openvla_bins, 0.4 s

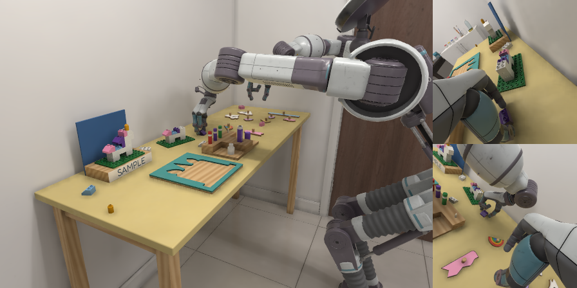R 214 -243 1494, 1 94 34, -98 -5 17, 27, tips 21 25 154, 22 90 155, 9 55 93. L -79 -72 1476, 1 94 34, 41 -31 86, 24, tips 21 -27 153, 22 -89 155, 8 -54 92. Base. Camera 461, -1 -94 -34

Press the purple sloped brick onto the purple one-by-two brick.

128 128 128 128 128 128 57 128 128 128 128 128 128 128 128 128 128 129 128 128 128 128 51 128 130 128 128 127 128 128 128 129 128 128 128
